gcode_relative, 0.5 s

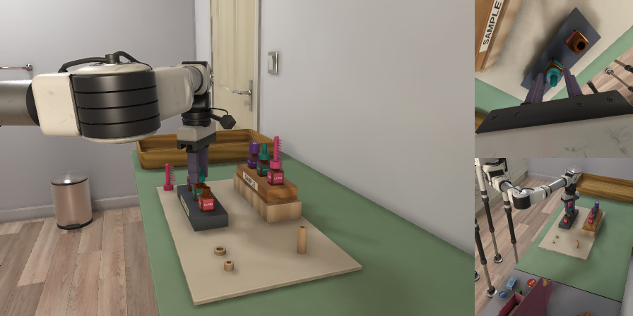R 648 237 96, 0 0 -100, -37 -93 0, 37. Base. Camera 705 -551 355, 4 96 -27, 100 -4 0

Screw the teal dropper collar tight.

G91 G1 X-0.1 Y0.0 Z-0.4 A0.0 B0.0 C-11.0 S21.7
